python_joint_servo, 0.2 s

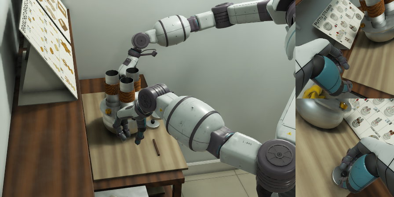R joints 69 49 -69 74 95 -48 -42, 776 -313 46, 0 0 -100, 60 80 0, 23, tips 21 37 153, 34 80 154, 9 80 155. L joints 54 63 -44 111 65 -61 11, 660 304 205, 0 0 -100, -87 49 0, 33, tips 22 -31 153, 34 -84 155, 9 -84 154. Torso joints 539. Base. Camera 452 1608 1174, 10 -85 -52, -99 -12 1
right.servo_j([1.202, 0.860, -1.205, 1.291, 1.658, -0.833, -0.739])
right.gripper.move(0.023)
right.move_thumb(0.021, 0.037, 0.153)
right.move_index(0.034, 0.080, 0.154)
right.move_middle(0.009, 0.080, 0.155)
left.servo_j([0.941, 1.096, -0.766, 1.940, 1.127, -1.058, 0.184])
left.gripper.move(0.033)
left.move_thumb(0.022, -0.031, 0.153)
left.move_index(0.034, -0.084, 0.155)
left.move_middle(0.009, -0.084, 0.154)
torso.move(0.539)
base.move(0.000, 0.000, 0.000)

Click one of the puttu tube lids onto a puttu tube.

right.gripper.move(0.015)
right.move_thumb(0.021, 0.041, 0.153)
right.move_index(0.034, 0.076, 0.154)
right.move_middle(0.009, 0.075, 0.155)
left.move_index(0.034, -0.085, 0.155)
left.move_middle(0.009, -0.084, 0.155)
